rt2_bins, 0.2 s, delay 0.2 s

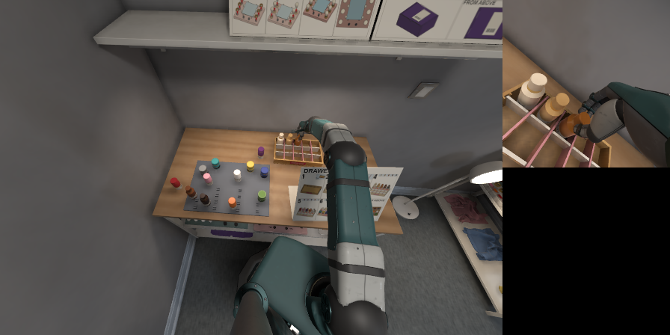R 722 371 100, 1 0 -100, 88 48 1, 18, tips 16 29 124, 24 63 125, 7 63 125. Base. Head 35 58. Camera -4 213 850, 43 30 -85, 58 -82 0

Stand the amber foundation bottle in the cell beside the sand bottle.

0 128 128 128 128 128 128 164 128 122 128 128 134 128 128 135 128 128 128 128 128 128
